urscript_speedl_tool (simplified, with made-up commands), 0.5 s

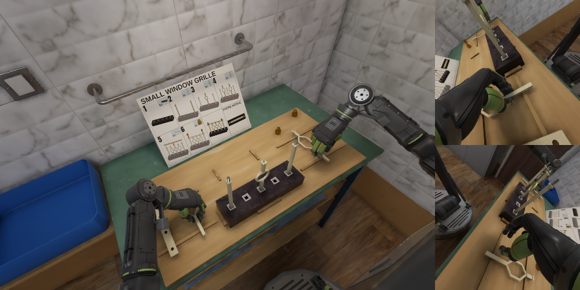R 322 645 510, -2 100 0, -86 -2 -51, 27, tips 15 26 124, 23 68 126, 6 68 125, -10 40 66, -22 39 60. L -138 694 302, 7 99 -14, -87 -1 -49, 5, tips 15 -36 124, 24 -56 125, 6 -56 125, -10 -40 63, -21 -39 57. Base. Camera 731, -7 74 66, 100 10 0

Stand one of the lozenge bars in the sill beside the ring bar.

right: speedl(in_tool([-0.085, -0.057, 0.041, 0.00, 0.32, 0.01]), a=5)
right: rq_move(185)
right: set_thumb([0.000, 0.000, 0.000])
right: set_index([0.000, 0.000, 0.000])
right: set_middle([0.000, 0.000, 0.000])
right: set_ring([0.000, 0.000, 0.000])
right: set_little([0.000, 0.000, 0.000])
left: speedl(in_tool([0.007, 0.001, -0.044, 0.00, 0.00, 0.00]), a=5)
left: rq_move(255)
left: set_thumb([0.000, 0.000, 0.000])
left: set_index([0.000, 0.000, 0.000])
left: set_middle([0.000, 0.003, -0.001])
left: set_ring([0.000, -0.002, -0.007])
left: set_little([-0.001, -0.002, -0.007])
set_base([0.000, 0.000, 0.000])
